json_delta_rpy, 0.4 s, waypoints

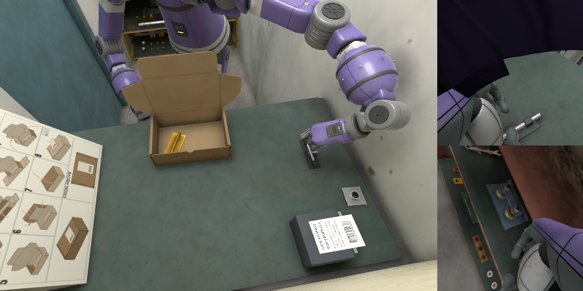R 310 -101 575, 0 -33 -94, 50 82 -28, 16, tips 17 25 106, 17 69 108, 6 44 74, -10 40 66. L 312 580 933, -30 5 -95, -34 93 15, 15, tips 18 -26 106, 17 -68 108, 7 -43 74, -10 -40 66. Base. Camera 791 442 1557, -49 -20 -85, -34 94 -3

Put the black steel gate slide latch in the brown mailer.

{"right": {"position": {"x": -0.2, "y": 0.0, "z": 0.1}, "rotation": {"roll": 0.0, "pitch": -0.1, "yaw": 0.0}, "grip": 0.16, "thumb": {"thumb_x": -0.1, "thumb_y": 0.2, "thumb_z": 0.0}, "index": {"index_x": -0.5, "index_y": -0.1, "index_z": 0.0}, "middle": {"middle_x": 0.0, "middle_y": 0.1, "middle_z": -0.1}, "ring": {"ring_x": 0.0, "ring_y": 0.0, "ring_z": 0.1}}, "left": {"position": {"x": 1.5, "y": -8.9, "z": -71.1}, "rotation": {"roll": -4.1, "pitch": -2.6, "yaw": 4.0}, "thumb": {"thumb_x": -0.1, "thumb_y": 0.2, "thumb_z": 0.1}, "index": {"index_x": 0.0, "index_y": -0.1, "index_z": 0.1}, "middle": {"middle_x": 0.0, "middle_y": 0.0, "middle_z": 0.1}, "ring": {"ring_x": 0.0, "ring_y": 0.0, "ring_z": 0.1}}, "base": {"forward": 0.0, "left": -0.1, "turn_left": 0.0}}
